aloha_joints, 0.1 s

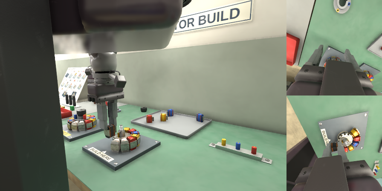R joints -43 37 48 111 0 -16 -10, 220 -43 92, 0 0 -100, 79 -61 0, 23. L joints -10 66 22 51 0 41 -9, 562 106 110, 0 0 -100, -32 -95 0, 71. Torso joints 856. Base. Camera -258 -197 259, 98 10 -17, 9 -100 -2
[-0.166, 1.144, 0.384, 0.898, -0.005, 0.718, -0.155, 0.76, -0.745, 0.640, 0.844, 1.934, -0.006, -0.275, -0.167, 0.25, 0.856, 0.000, 0.000, 0.000]

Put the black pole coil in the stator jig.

[-0.166, 1.144, 0.384, 0.898, -0.005, 0.718, -0.156, 0.76, -0.747, 0.647, 0.845, 1.928, -0.006, -0.276, -0.165, 0.15, 0.856, 0.000, 0.000, 0.000]
